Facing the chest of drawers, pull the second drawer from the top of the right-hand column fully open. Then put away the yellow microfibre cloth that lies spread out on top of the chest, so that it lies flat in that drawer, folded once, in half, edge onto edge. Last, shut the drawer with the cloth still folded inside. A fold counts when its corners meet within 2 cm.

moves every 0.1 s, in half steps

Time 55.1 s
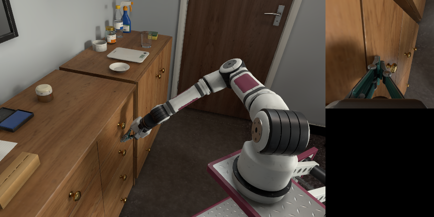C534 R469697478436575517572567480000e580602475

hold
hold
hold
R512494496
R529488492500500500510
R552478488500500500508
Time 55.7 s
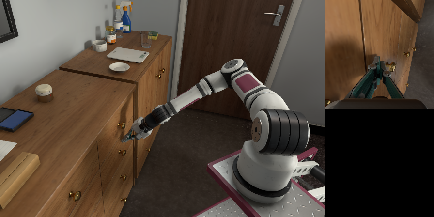C534 R471697477436575517572567480000e583602475

R571472482500500500540
R584466480500500500532
R584464477500498500540e586476491
R583462479500500500540
R577466480500500500540
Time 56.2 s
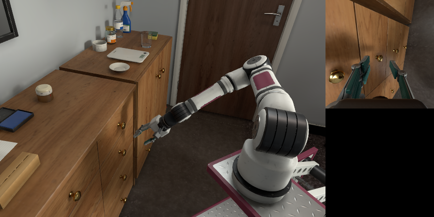C534 R493688472436575517572567481061e605596473

R557474487500500500529
R535484490
R517490496
hold
hold
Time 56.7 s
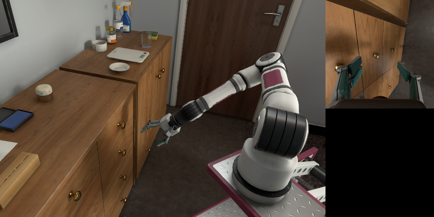C534 R501685469436575517572567481090e613591470

R502498499
hold
hold
hold
hold
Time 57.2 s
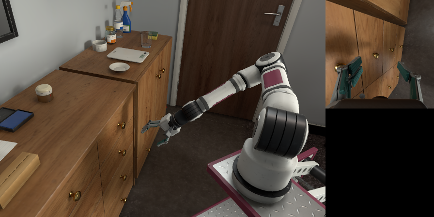C534 R501685469436575517572567481090e613591470

hold
hold
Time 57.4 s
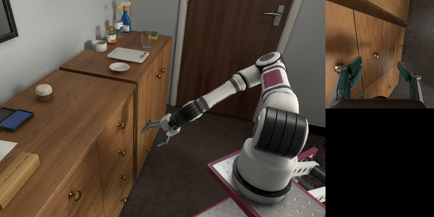C534 R501685469436575517572567481090e613591470

hold
hold
hold
hold
hold
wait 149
done
